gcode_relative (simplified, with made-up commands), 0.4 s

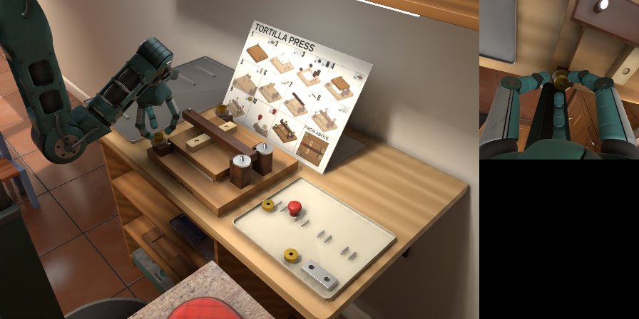R 359 40 96, 0 0 -100, -31 -95 0, 37, tips 0 -27 152, 22 13 153, -25 14 152. Base. Camera -171 -780 723, 57 55 -61, 69 -72 -1

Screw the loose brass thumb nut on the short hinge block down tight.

G91 G1 X-4.6 Y-4.7 Z-6.7 A0.1 B-0.3 C6.0 S37.2
M100 (middle) 1.1 -1.0 0.9
